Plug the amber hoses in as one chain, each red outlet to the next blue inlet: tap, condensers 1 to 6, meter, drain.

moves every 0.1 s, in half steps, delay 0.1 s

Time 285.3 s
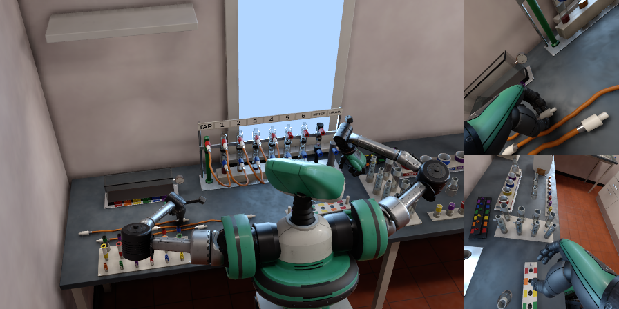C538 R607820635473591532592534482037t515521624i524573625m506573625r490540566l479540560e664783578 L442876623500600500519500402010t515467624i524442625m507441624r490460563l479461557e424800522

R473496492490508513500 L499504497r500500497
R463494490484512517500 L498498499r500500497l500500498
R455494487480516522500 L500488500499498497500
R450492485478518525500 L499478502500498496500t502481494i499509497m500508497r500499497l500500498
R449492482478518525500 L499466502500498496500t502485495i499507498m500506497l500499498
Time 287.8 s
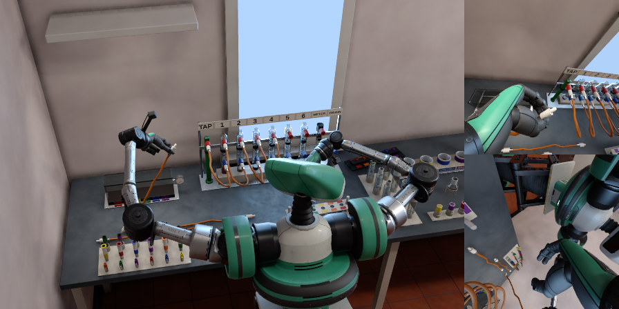C538 R545811614406531516490521403037t515521624i524573625m506573625r490540566l479540560e660794585 L437793636576564512538472412011t515467624i524441625m507441625r490458556l478458551e427786531

R435492474480516526500 L487458525500486465500
R433494473481514524500 L487462525500488465500
R435494474482514521500 L489462526500488465500
R452494479487510514500 L492462523500488465500
R470496484493506510500 L497456521501488468500
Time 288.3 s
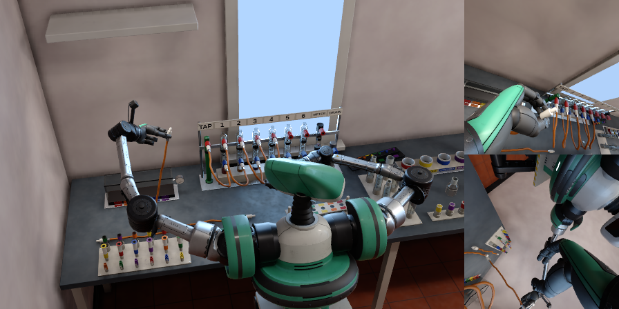C538 R529809609404517524476501403037t515521624i524573625m506573625r490540566l479540560e657800589 L435782643591537521536460416011t515467624i524441625m507441625r490458556l478458551e429784538

R486496492 L502452516500488470500
L505450513500488471500
L510448511501488474500e503486503
Re500494500 L518446508500490476500t503483494i498508497m499509496r500499500
L527444503501492478500t504481493i498509496m499510495
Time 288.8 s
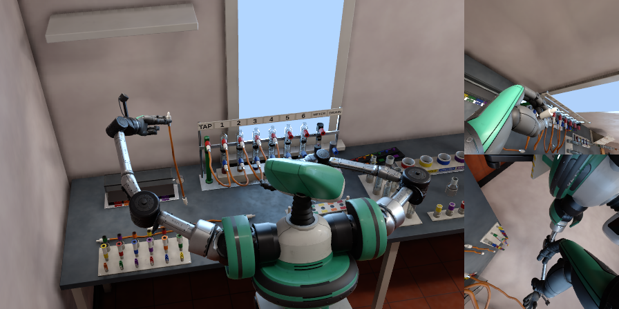C538 R527809608404515525474500403037t515521624i524573625m506573625r490540566l479540560e656801590 L437768647594513530533451419010t515466624i524441625m506440625r490457556l478458551e430782540

L536440498502494481500t504479492i498510496m499511495
R501504498 L543444493501494483500t503482494i499509497m499509496
L552440490500494485500t503485496i499507498m500508497
L561438485499496488500t503483494i498508497
L567436482500498491500t503481494i498510497m500509496
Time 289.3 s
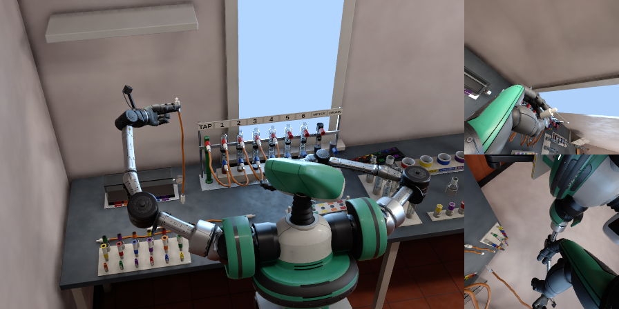C538 R527809608404514525474500403037t515521624i524573625m506573625r490540566l479540560e656800589 L449752646594499535529446421010t515466624i524441625m506441625r490457556l478458551e430779536

L575438478501498494500t503479492i498511496m499511495
L578442477500498496500
L578450477
L575456478501500498500t504479492
L572464479t504483494i498509497m500509496
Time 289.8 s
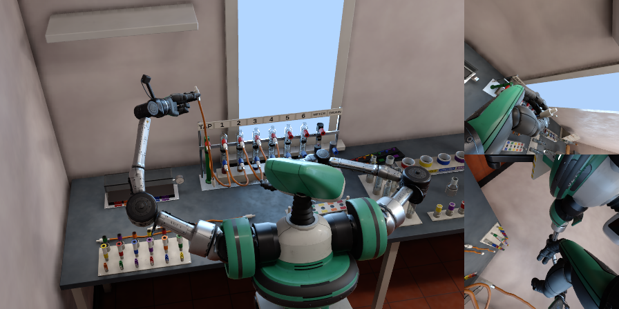C538 R527809608404514525474500403037t515521624i524573625m506573625r490540566l479540560e656800589 L469738640593496536528445421009t515466624i524442625m506441625r490457556l478458551e430776533

L568470480t504486496i498507498m500508497
L563474482t503486495
L556476483i498508497e507480494
L547480488
L540482489
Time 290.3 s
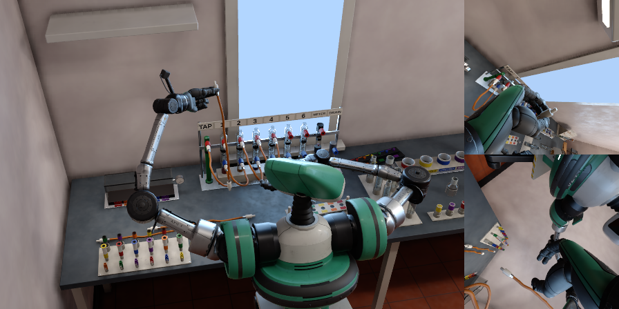C538 R527809608404514525474500403037t515521624i524573625m506573625r490540566l479540560e656800590 L484731635593495536527445421010t515467624i524442625m506441625r490457556l478458551e431772532

L533486490
L526490492
L516492494
L511494496
hold
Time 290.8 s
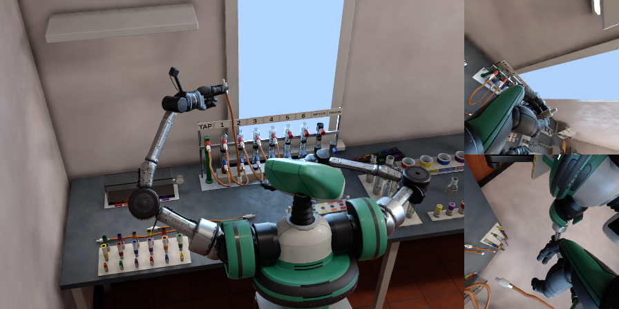C538 R527809608404514525474500403037t515521624i524573625m506573625r490540566l479540560e656800589 L490728633593495535527445421010t515467624i524442625m506441625r490457556l478458551e432770532

hold
hold
hold
L500500500500498500500
hold
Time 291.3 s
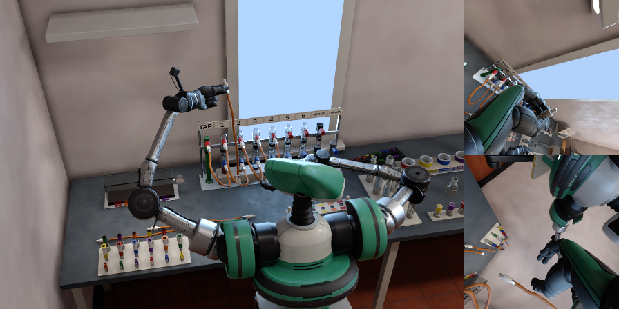C538 R527809608404514525474500403037t515521624i524573625m506573625r490540566l479540560e656800589 L490728633593495536528445421010t515467624i524442625m506441625r490457556l478458551e432770532

L499500497
hold
hold
hold
hold
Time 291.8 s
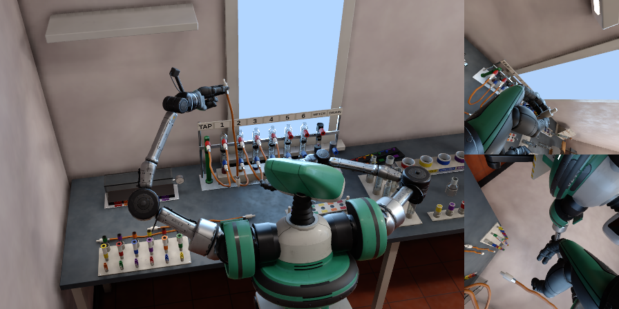C538 R527809608404514525474500403037t515521624i524573625m506573625r490540566l479540560e656800589 L490729633593495536528445421010t515467624i524442625m506441625r490457556l478458551e432770532

hold
hold
hold
hold
R492502503498500499500
R482508507
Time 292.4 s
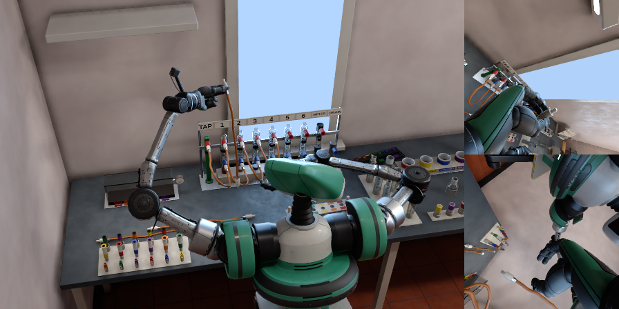C538 R527809608404515525474500403037t515521624i524573625m506573625r490540566l479540560e656800590 L490728633593495536528445421010t515467624i524442625m506441625r490457556l478458551e432770532

R468516514497500497500
R455524522495500496500
R447526525495500496500
R446526524495502496500
R451524522497502497500
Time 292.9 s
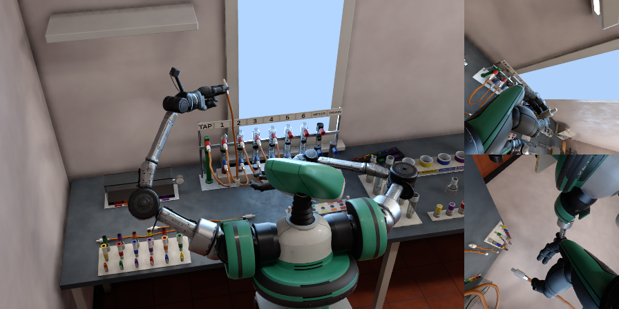C538 R515815614405519525474497403037t515521624i524573625m506573625r490540566l479540560e645802598 L490729633593495536528445421010t515467624i524442625m506441625r490457556l478458551e432770532

R456520520497500497500
R463514514
R470510509
R473506506500502500500
R478504506
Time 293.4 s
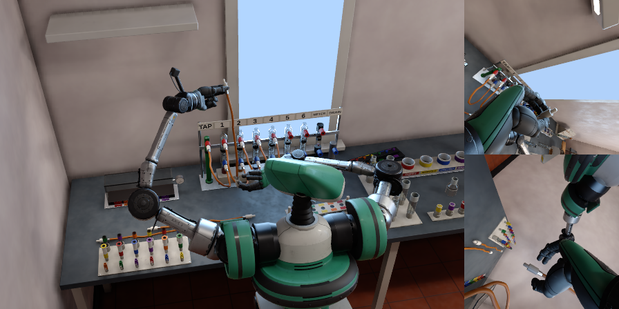C538 R506819617405520524474496403037t515521624i524573625m506573625r490540566l479540560e635803603 L490729633593495536528445421010t515467624i524442625m506441625r490457556l478458551e432770532

R483502503
R490502502
R496500500
hold
hold
R499498497498500504500t500505500i500495500m500495500
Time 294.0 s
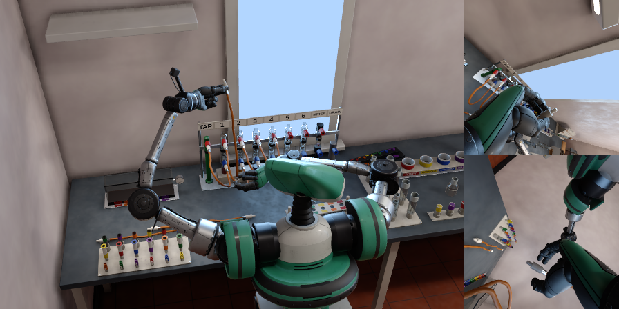C538 R503819618405520525474496404037t515521624i524573625m506573625r490540566l479540560e633804604 L490729633593495536528445421010t515467624i524442625m506441625r490457556l478458551e432770532

R499500497498500505500
R499502497498500505500t500505500i500495500m500495500
R499500497500500504500t500504500i500495500m500495500
Rt500503500i500495500m500495500
R501498498499500502500t500503500i500495500m500495500
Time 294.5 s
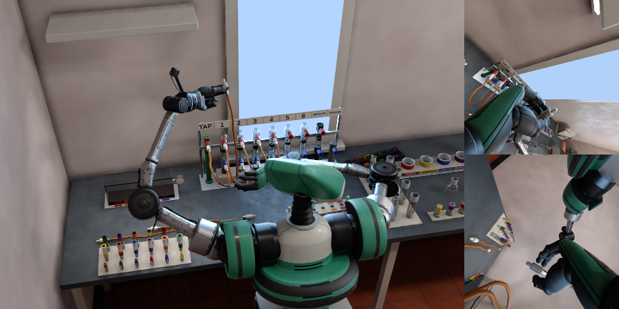C538 R503819618405517525474494404022t515528624i524564626m506565625r490540566l479540560e633806604 L490729633593495536528445421010t515467624i524442625m506441625r490457556l478458551e432770532

Rt500504500i500494500m500495500
Rt500504500i500494500m500495500
R500500500t500504500i500494500m500495500
Rt500499500i500499500m500495500
Rm500494500
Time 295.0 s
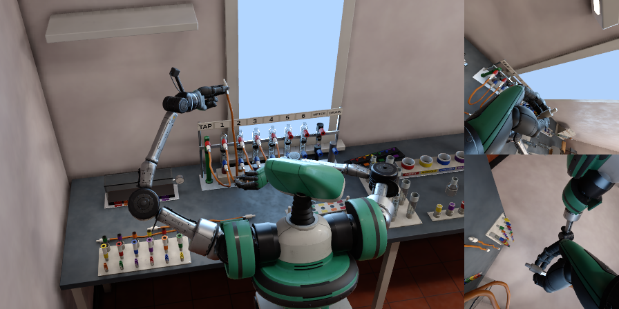C538 R503819618405517525474493404013t515530625i524558626m507558626r490540566l479540560e633807604 L490729633593495536528445421010t515467624i524442625m506441625r490457556l478458551e432770532

Rt501509498i499495498m500497498r500500499
Rt501518495i499491497m499496497r500500497l500500497
R501500498503500499500t501516496i499493498m499497497 L501500498
R504502495507498499500t501515495i498492497m499495497r500500497 L500502491496496500500
R510504493512492497500t502515495i498491497m500494497r500500497l501501498 L497504481493492501500
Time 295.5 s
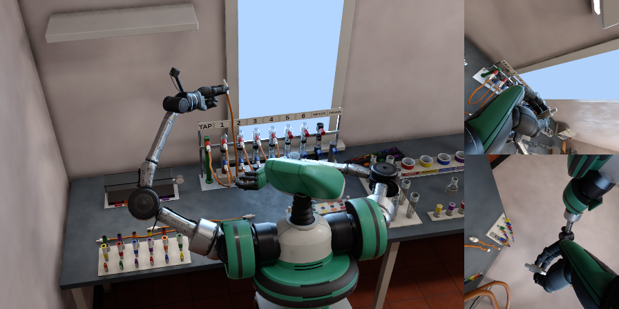C538 R503820617404517525474495403010t515532624i524557626m506557625r490540563l479540557e633806604 L490729633593496537529444422010t515467624i524442625m506441625r490457556l478458551e432770531

R516508488519486495500t502515495m500493497r500500497l501501498e504480500 L497508468490486502500
R520510485527484494500t502516495r500500497l500501498 L496514459486484502500e492510479
R520510485532482492500i498490497r500500497l500500498 L495516456483482503500t503484495m500509496e491514485
R521508487533480490500t502517495l500500498 L495516461482482505500t503481494i499508497m500510495e494510489
R520508489533480490500t502517494i498490496r500501498l500501498 L496516463482482505500t503479493i499509497m499511494e497506492
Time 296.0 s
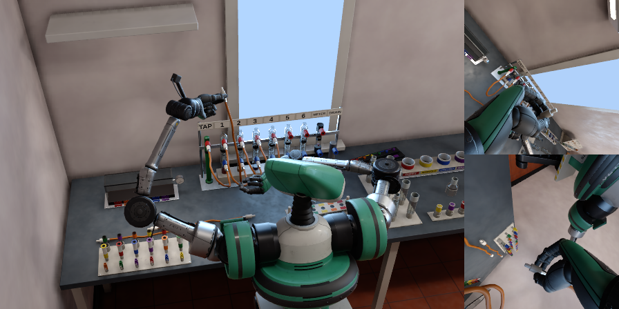C538 R508822613403518514489520403010t515532624i524557626m506557625r490540559l479541553e634800603 L489733624586504550541436434010t515467624i524442625m506441625r490457556l478458551e430772526

R522506490531480490500t502518494l500501498 L498518464482484505500i498509497m499511494e497506497
R520502494531480490500i498490496r500501499 L501520468482486507500e499504502
R518498495532482488500m499493496r500501499 L502518470483486508500e501498503
R517500497532482488500t503519494i497489496l500500499 L502524475482486507500e501498503
R518496499532482486500t503519493m500492496r499501499 L503522477482486507500e503494508
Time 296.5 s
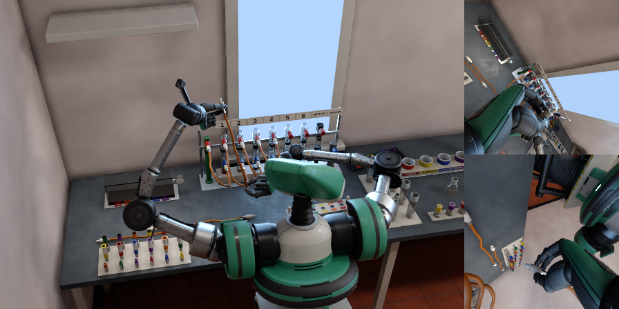C538 R513823611403525504509547412009t515532624i524557626m506556625r490542557l478542551e634793603 L488739616578517560553430452010t515466624i524442625m506442625r490457556l478458551e430773526

R517496501532482486500 L504524480483488510500t503482494i499509497m500509496e504494511
R517494501532482486500 L505524483483488510500t503481494
R518494504531482485500t502520493i498488495r500501499 L508524486483488510500t503486496i499507498m500507497
R516494507531482485500 L510524487483490510500m500508496
R516492509532484486500i498487495 L511524490483490510500t502485495
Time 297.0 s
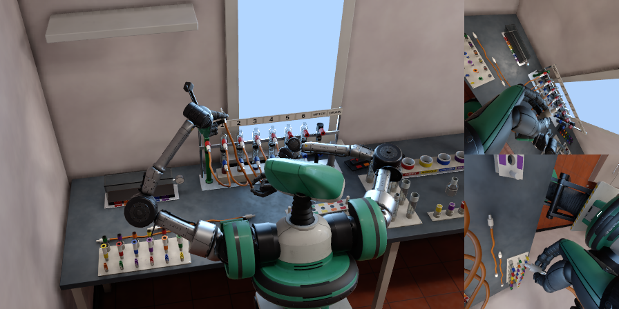C538 R517823612407538497529567432009t515532624i524557626m507556625r490543556l478542551e632784603 L490746612569533564563429469010t516467625i524442626m506442625r490457556l478458551e431770528

R515490511533484484500 L511526494483490510500
R514488513533486484500 L512528499482492512500
R515488515531486483500 L515530500482492512500
R516486518531486483500 L516532503481492513500
R515486520533484484500e488458488 L520534504481494513500
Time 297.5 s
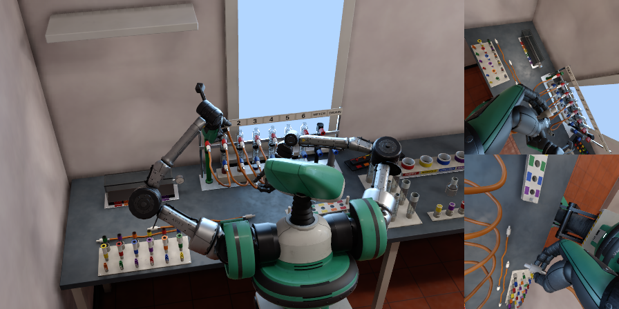C538 R522821615414551498548578459009t515532624i525557626m507556625r490543556l478542551e629775601 L493755611560550563572432486010t516467625i524442626m506442625r490457556l478458551e435765533

R514484522535486485500e486458487 L522534510481494513500
R516484524533486484500 L523536512481494513500
R515482526533486484500 L527538514482496516500
R515482531533486484500 L529540517482498516500e530474531
R514480532533488484500 L532540521482498516500e536470531
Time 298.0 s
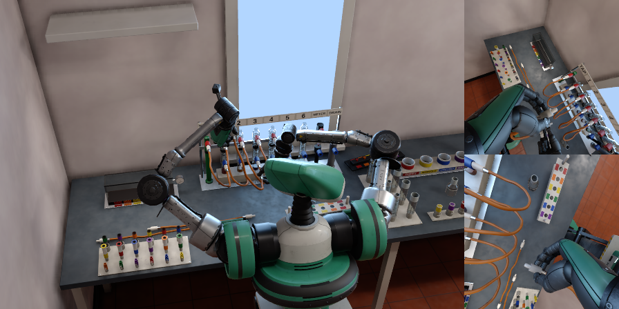C538 R526817622422563505562578491009t515532624i525557626m507557625r490543556l478542551e627766598 L499765615549568555581441500010t516467625i524442626m506442625r490457556l478458551e441759541

R516480533533488484500 L536540522481498518500
R515478535533488484500 L541544525481500518500
R514476537532488486500 L546546529483502519500
R514476537532490486500 L548548530483504519500
R513478534530490487500t504521493 L546546529484504517500
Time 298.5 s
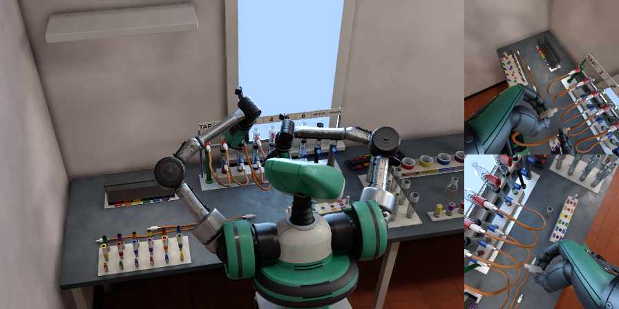C538 R530812632431570517572567520009t515532624i525556626m507557625r490543556l478542551e625761595 L509778621537583542590456508010t516467625i524442626m506442625r490457556l478458551e454754553

R510484526522492490500 L537534521488504512500
R506488516514496493500 L523520512494502508500
R501494507 L510508507498502504500
hold
hold
